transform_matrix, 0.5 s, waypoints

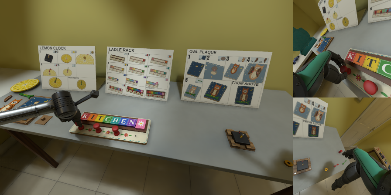R 422 -412 269, -1 0 -100, 69 -72 -1, 96, tips 15 -12 123, 21 106 124, 4 106 125, -13 107 122, -28 104 102. L 435 408 61, 0 4 -100, -56 -83 -3, 19, tips 15 -29 124, 24 -63 125, 6 -64 125, -10 -42 56, -22 -41 51. Base. Head 11 32. Camera 149 17 494, 75 17 -63, 20 -98 -3
right matrix: 0.720 0.694 -0.008 0.422 0.694 -0.720 0.003 -0.412 -0.004 -0.007 -1.000 0.269; gripper: 0.096; thumb: 0.015 -0.012 0.123; index: 0.021 0.106 0.124; middle: 0.004 0.106 0.125; ring: -0.013 0.107 0.122; little: -0.028 0.104 0.102
left matrix: 0.828 -0.561 -0.001 0.435 -0.561 -0.827 0.038 0.408 -0.022 -0.031 -0.999 0.061; gripper: 0.019; thumb: 0.015 -0.029 0.124; index: 0.024 -0.063 0.125; middle: 0.006 -0.064 0.125; ring: -0.010 -0.042 0.056; little: -0.022 -0.041 0.051
base: 0.000 0.000 0.000
head: 0.199 0.551

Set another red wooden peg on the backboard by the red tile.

right matrix: 0.720 0.694 -0.007 0.421 0.694 -0.720 0.002 -0.411 -0.004 -0.007 -1.000 0.270
left matrix: -0.026 -1.000 0.004 0.433 -0.999 0.026 0.046 0.409 -0.046 -0.003 -0.999 0.060; gripper: 0.004; thumb: 0.017 -0.058 0.113; index: 0.021 -0.049 0.120; middle: 0.006 -0.048 0.119; ring: -0.010 -0.043 0.056; little: -0.021 -0.041 0.052
base: 0.000 0.000 -0.001
head: 0.201 0.549
